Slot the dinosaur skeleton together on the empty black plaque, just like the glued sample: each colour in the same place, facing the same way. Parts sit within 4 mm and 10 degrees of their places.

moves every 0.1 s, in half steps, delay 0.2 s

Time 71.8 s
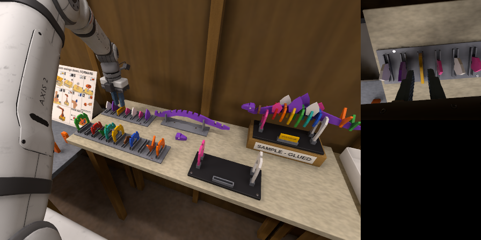C537 R431608419499600500593501462022e443501340

hold
R501512498
R501526498
R500534500
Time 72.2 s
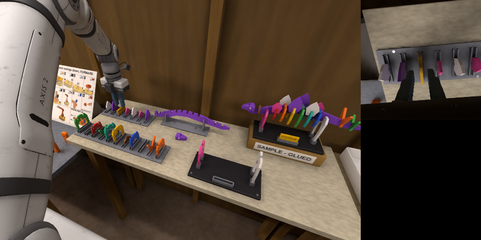C537 R431608419499600501593501462022e443501340

R500530500
R500518500
R500506500
hold
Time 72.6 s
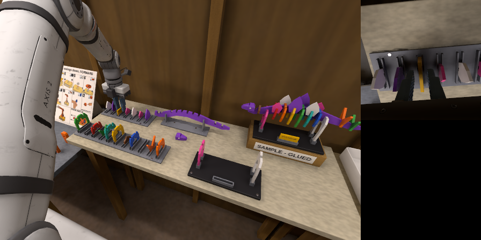C537 R431615419499600500593501462022e442504342

R500500500500500500478
hold
hold
hold
hold
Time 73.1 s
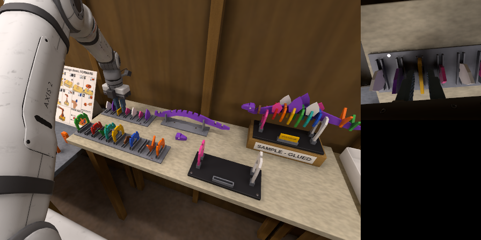C537 R431615419499600500593501462013e442505342

hold
hold
hold
R500478500
R501454498
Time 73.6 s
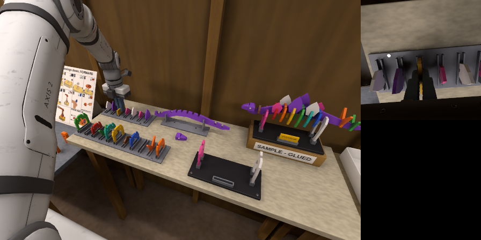C537 R431615419499600500593501462005e442505342

R504434493500502500500
R510430488500506500500
R530442472500514500500
R550458456500520500500
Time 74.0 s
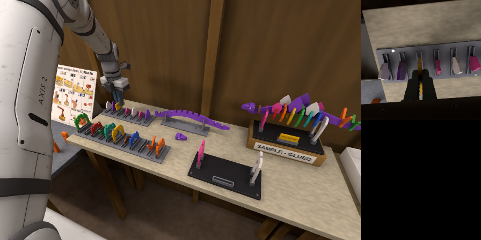C537 R432603418499600501592501460005e443497338

R567474440500528500500
R573484430498532499500
R578488426498534499500
R581488426500536500500
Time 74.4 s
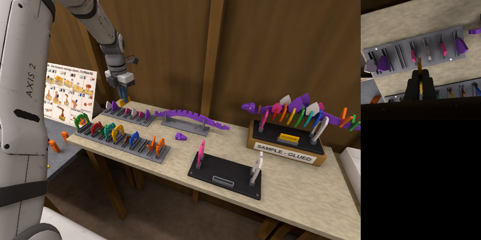C537 R445596406499600501582501443005e450486328

R581488426500536500500
R578488426498534499500
R578490426498534499500
R580490427498536499500
